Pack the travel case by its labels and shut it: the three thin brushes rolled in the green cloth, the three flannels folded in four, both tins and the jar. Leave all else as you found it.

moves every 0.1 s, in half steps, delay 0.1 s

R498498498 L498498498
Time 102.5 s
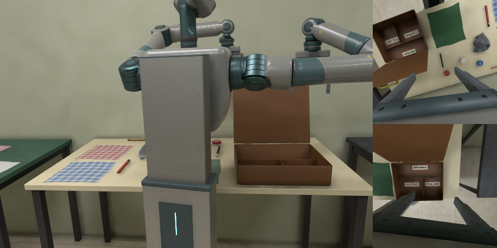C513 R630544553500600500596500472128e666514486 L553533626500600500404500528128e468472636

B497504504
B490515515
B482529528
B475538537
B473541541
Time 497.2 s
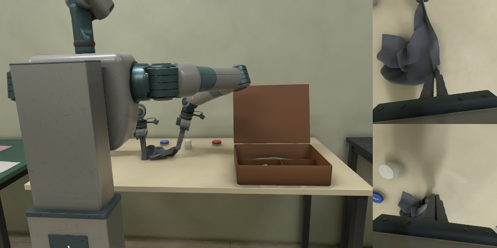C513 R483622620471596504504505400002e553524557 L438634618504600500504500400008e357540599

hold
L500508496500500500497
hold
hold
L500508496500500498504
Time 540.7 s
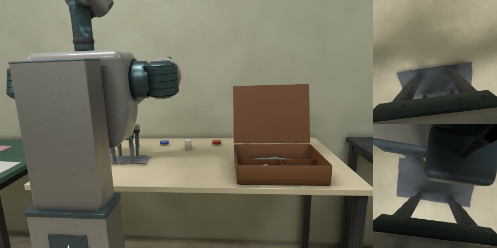C513 R411633606501600508599500488088e477513586 L414633628499600492599500488089e341545596

hold
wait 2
R502500498 L500500498
R502502498 L500504498
R502504498 L500506498
R502504498 L502508498
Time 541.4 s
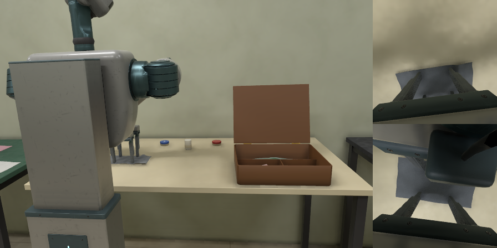C513 R411634606501600508599500488088e476515586 L414634628499600492599500488089e341547595

R502504498 L502508498
R502504498 L502510496
R502506500
L502508498
R502504498500500500493 L502506498498500502493
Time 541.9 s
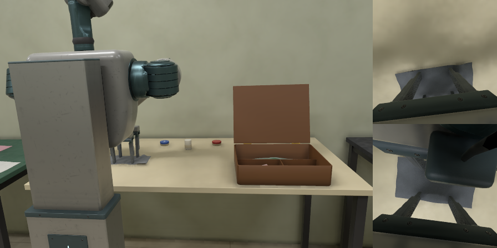C513 R411634606501600508599500488088e476515586 L414634628499600493599500488089e341547595

hold
hold
L498506496500500500500
R502502498500500500493 L498506496500500500494
hold
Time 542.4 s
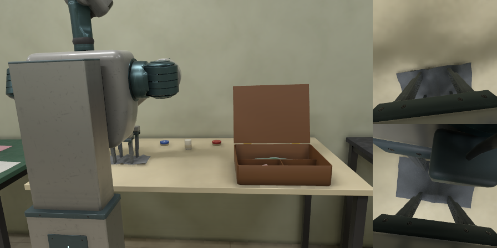C513 R411634606501600508599500488082e476515586 L414634628499600492599500487082e341547595

hold
R502504500
R502504500500500500495 L500506498500500502494
hold
R502502498
hold
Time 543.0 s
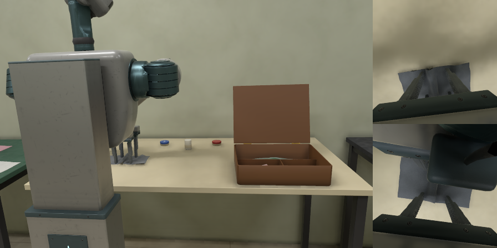C513 R411634606501600508599500488070e476515586 L414634628499600493599500487070e341547595

R502504498500500500494 L500506496498500500495
hold
hold
hold
R502502500500500500494 L500506496500500502493
hold
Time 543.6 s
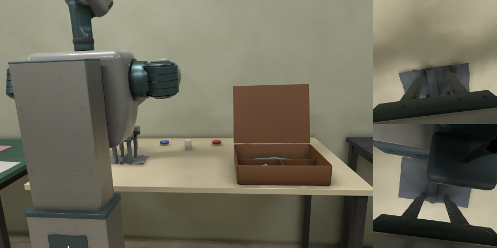C513 R411634606501600508599500488064e476515586 L414634628499600492599500487065e341547595

R502504500
hold
R502504500502500500495 L500506496498500500496
hold
R502502498
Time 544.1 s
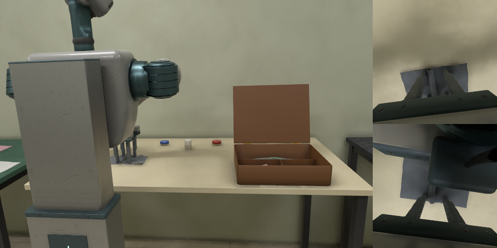C513 R411634606501600508599500488054e476515586 L414634628499600493599500487055e341547595

R502502498500500500500
R502504498500500500494 L500506496500500502493
hold
hold
hold
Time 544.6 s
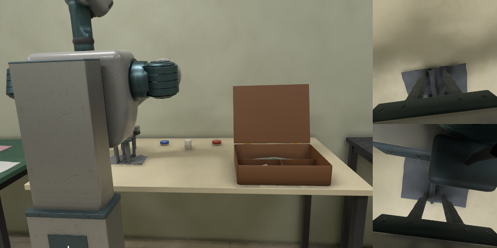C513 R411634606501600508599500488048e476515586 L414634628499600493599500487048e341547595

R502504500500500500494 L498506496498500500495
hold
hold
hold
R502502498500500500495 L500506496500500502494
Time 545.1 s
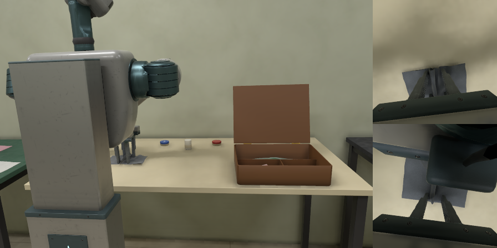C513 R411634606501600508599500488042e476515586 L414634628499600492599500487043e341547595

hold
R500504500 L500508496
hold
R502504498502500500494 L500506496498500500494
hold
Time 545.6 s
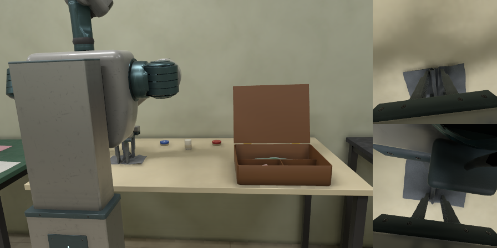C513 R411634606501600508599500487037e476516586 L414634628499600493599500487037e341547595

R502504498
hold
R502504498500500500494 L500506496500500500495
hold
hold
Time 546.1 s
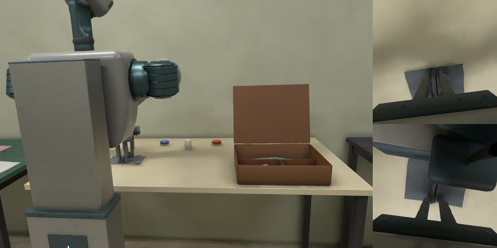C513 R411634606501600508599500487026e476515586 L414634628499600493599500487027e341547595

hold
R502504500500500500495 L500508496498500502493
hold
L500506496
hold
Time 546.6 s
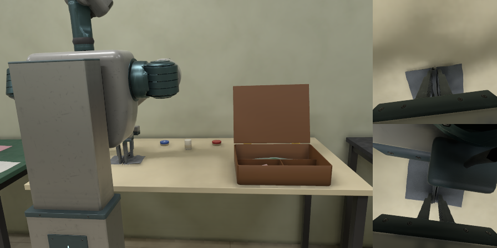C513 R411634606501600508599500487021e476515586 L414634628499600493599500487020e341547595

R502502500500500500494 L500506496498500500495
hold
R502504498
L498508496
R502504498500498500495 L498508496500500500494
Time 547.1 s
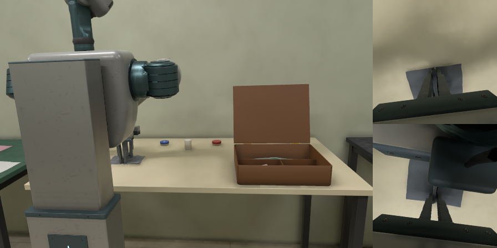C513 R411634606501600508599500487015e476515586 L414634628499600492599500487016e341547595

L498506496
L498506496500498502494
L500506496498498502494
R502504500500500500497 L500508496
R502504500500500500497
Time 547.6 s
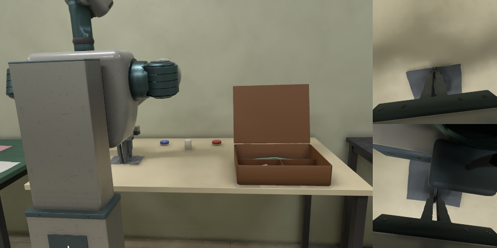C513 R411634606501600508599500488006e476516586 L414634628499600492599500488006e341547595

L498506496500500500500
L498506496500500500490
R502504500502500500497 L498506496500500500504
L500508496
hold
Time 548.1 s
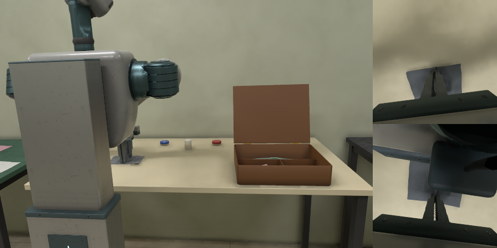C513 R411634606501600508599500488005e476516586 L414634628499600493599500487006e341547595

R502504498500500500500 L500506496
hold
R502504500500500500504
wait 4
R502490498 L500494496
R502478498 L500482496
R502458498 L500462496
R502442498 L500444498
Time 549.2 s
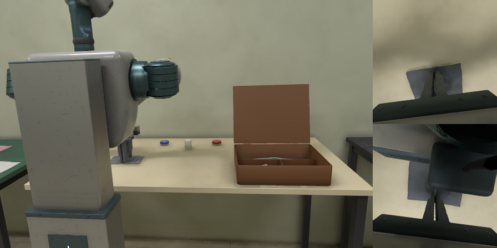C513 R411633607501600508599500488005e476515586 L414634628499600492599500488006e341546595

R502428498 L500428496
R502418496500502502500 L500418496498500502500
R497412494 L495412494
R493412487499500506500 L491412487499500506500
R477424470499500512500 L475424471500500514500
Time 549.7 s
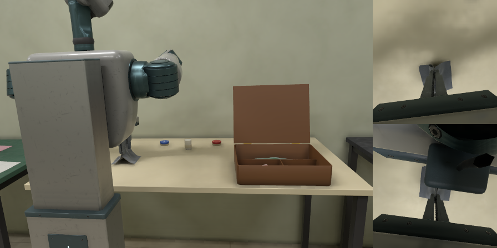C513 R411619606501600509599501487005e480504585 L414619628499600492599500488006e339539597

R463440454502500520500e527464493 L463438454502502522500
R449456441503500528500e523474493 L449456441503502528500
R444468434504498532500e524486495 L442468434504502532500
R440476430504498532500e526504499 L438478430502500532500
R440482430504498534500e524514501 L440484430502500534500
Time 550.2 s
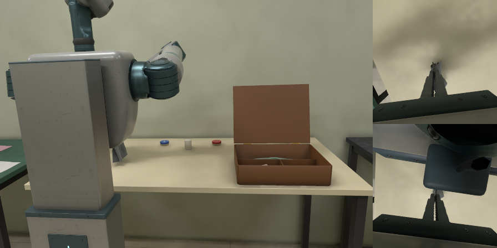C513 R403606597486599510598515488005e484496584 L405607619484599494598515487006e335530598

R442490430504498532500 L442490432502500532500e509466505
R444494434504498532500 L445494436504502532500e519454508
R449498437503498528500 L449496439503502528500e521450508
R456500445503500526500e509534505 L456500445503500526500e523458508
R462500452502500522500e515554506 L461500452500500522500e521472508
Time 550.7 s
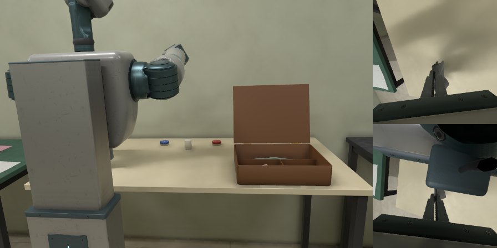C513 R391604584465593513593537490005e488500584 L393605605463593497592537487006e336523598

R467500457502500518500e517558506 L465500458500500520500e523472506
R472500465502500516500e515556504 L472500465500500516500e525474505
R479500472502498514500 L479498472501500512500e523474504
R488500481 L488498481501500508500
hold
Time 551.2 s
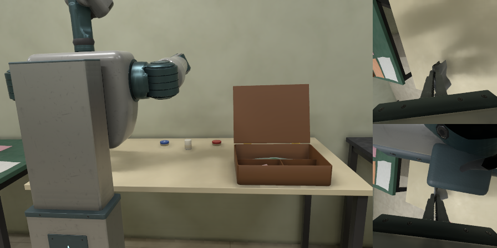C513 R384605575453587514587549491005e489510585 L386605597451587498586549487006e340516599

hold
R500498498 L500498498
hold
hold
hold
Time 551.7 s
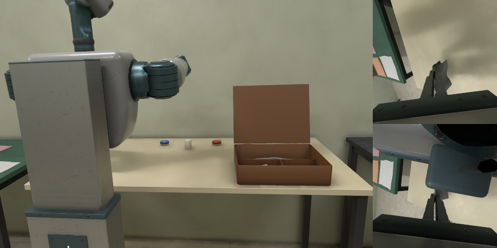C513 R383605574451586514586550491005e490512585 L385605596449586498585550487006e341515600

hold
hold
hold
hold
hold
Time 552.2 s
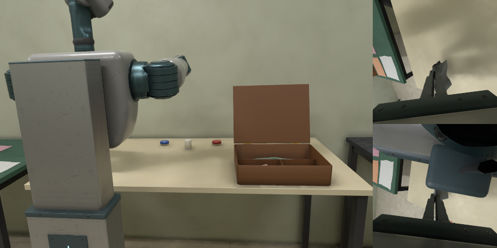C513 R383605574451586514586550491005e490512585 L385605596449586498585550487006e341515600

hold
hold
B500497500
B499491500
B498483500
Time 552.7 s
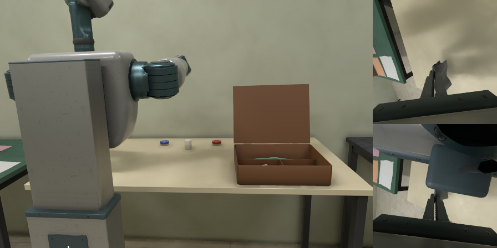C513 R383605574451586514586550491005e490512585 L385605596449586498586550487006e342515600

B498475500
B498467500
B497461500
B497456500
B496451500
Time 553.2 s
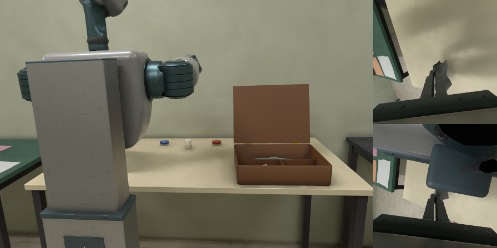C513 R398605571451586514586550491005e505512582 L400605593449586498585550487006e357515596

B496445500
B495441500
B495437500
B495434500
B495431500
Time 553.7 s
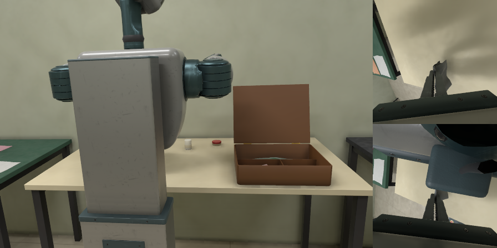C513 R428605565451586514586550491005e535512576 L430605586449586498586550487006e386515590

B494430500
B494429500
B495429500
B495429501
B494430500
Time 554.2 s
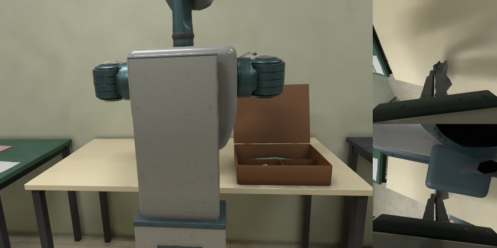C513 R465605557451586514586550491005e572512568 L468605579449586498585550487006e424515582

B494432500
B495436500
B496440500
B496444500
B496448500
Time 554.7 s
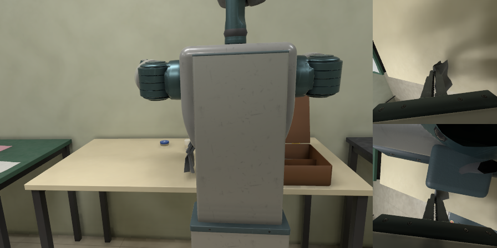C513 R501605550451586514586550491005e608512561 L504605571449586498585550487006e459515575

B496453500
B497459500
B497466500
B498473500
B498480500
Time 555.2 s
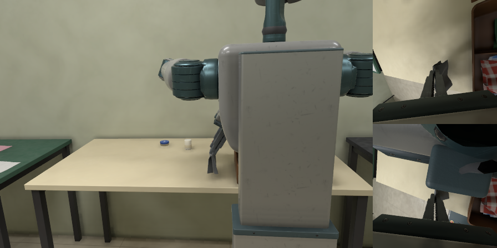C513 R527605544451586514586550491005e635512556 L529605566449586498585551487006e486515569

B499487500
B500494500
hold
hold
hold
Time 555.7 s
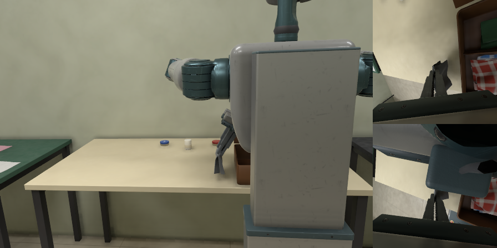C513 R531605544451586514586550491005e638512555 L534605565449586498585550487006e490515569

hold
hold
hold
hold
R512500497500500502500 L512500497500500502500
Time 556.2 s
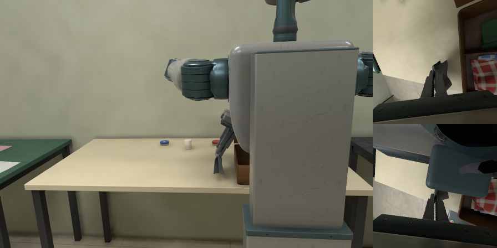C513 R531605544451586514586550491005e638512555 L533605565449586498585550487006e489515569

R523502493500500504500 L524500495500500504500
R537502492501500508500 L537500492501500508500
R545504491501500510500 L545500491503500510500
R549504491501500510500 L551502490503502510500e579496507
R551506490501500510500 L553504490503502508500e585482505
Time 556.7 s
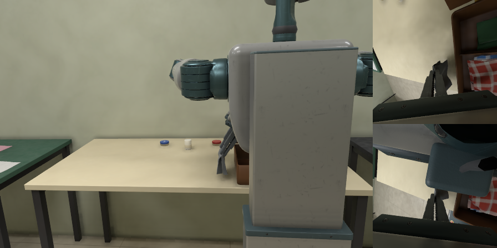C513 R536605543448584514584553491005e646515554 L538606565446584498584553487006e497516570

R551504490501500508500 L553502492503500508500e589484502
R551504490501500508500 L553502490501500508500
R551504490503500508500 L553502490501500508500
R553506490501500508500 L553504490501500508500
R553506490501500506500e572510474 L553506492
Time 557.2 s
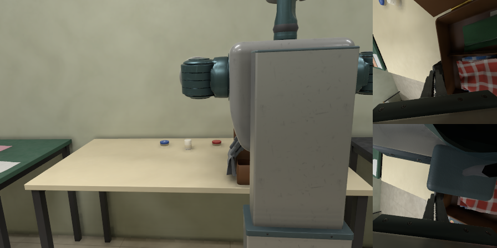C513 R547606542443581515581558492005e661520550 L549607563441581500580559487006e514514570

R551508490501498506500e565508473 L553508492500502504500
R547512491e558504476 L549512491
R545516491 L545514491500500502500
R540516494 L539516492
R536518494e542522475 L536516494
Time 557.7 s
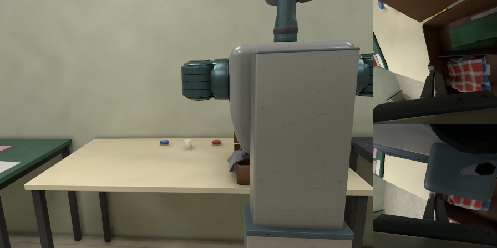C513 R558609540440579515579561493005e675523545 L561609562438579500578561487006e526518569

R530516495e540528476 L530516495
R525516493e536532476 L526516495
R520512496e526522481 L519514494
R516510496e521512486 L514508496
Re509502493 L508504497
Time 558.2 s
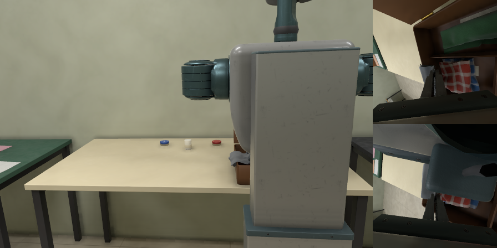C513 R565613539440579514579561493005e683529540 L567613561438578500578562488006e533522568

hold
hold
hold
hold
R502506496 L502506498
R504514496 L506512497502500500500
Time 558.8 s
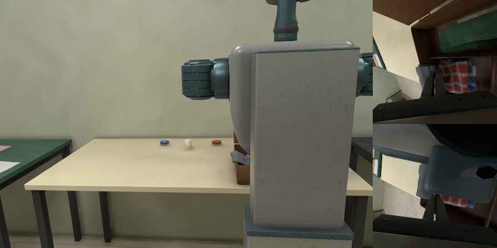C513 R566613539440579515579561493005e684529539 L569613561438579500578561488006e534522567

R510520495500502500500 L510520497
R511524495e518532484 L512524497
R517524494e524536477 L517524494
R524520495e531530472 L524520495
R528516495e533520472 L528516495
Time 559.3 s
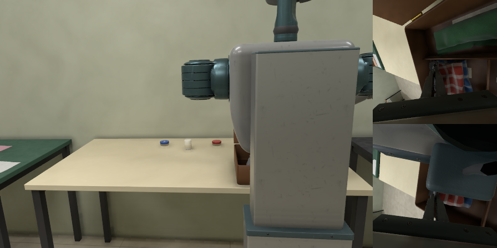C513 R569618538440579515579561492005e687534536 L572618560438579500578561488006e537526566

R530514495e531510474 L530512495
R530512495e528500479 L529512493
R528510495e526496481 L528510495
R526508495e526500479 L526508495
R524508495e526506477 L522508496
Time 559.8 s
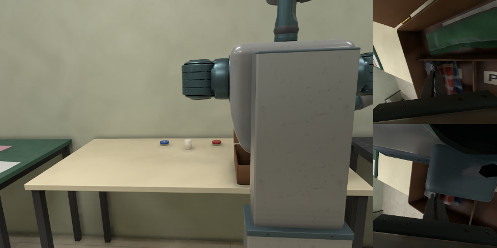C513 R575621538440579515579561492005e693537531 L578621559438579500578561488006e544529564

R520506496e524510477 L520506496
R515506494e522510479 L518506496
R513504494 L514504496
R510504497 L510502497
R506500497
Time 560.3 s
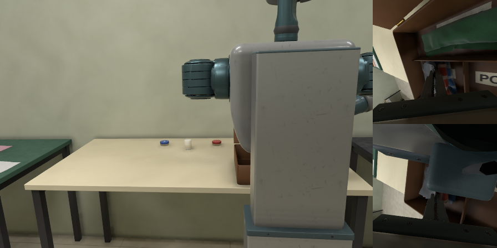C513 R580623537440579515579561492005e698539526 L582623559438579500578561488006e548531562

R502500498
hold
hold
R498496498502500500514 L500496498500502500514
R500492498502500500522 L502492498500502502521
R506486497 L506486495
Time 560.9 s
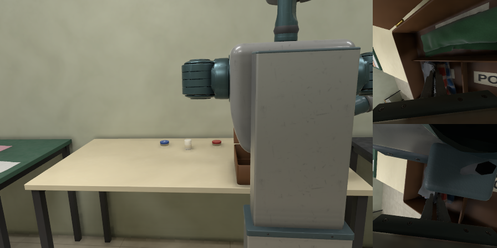C513 R580623537440579515579561492027e699539525 L583623559438579501578561487027e549531562

R514480496 L513480494
R524474495 L523476493
R531472493500498500503 L532472495500500500503
R537470492 L538470494500500498500
R539466492 L540466494
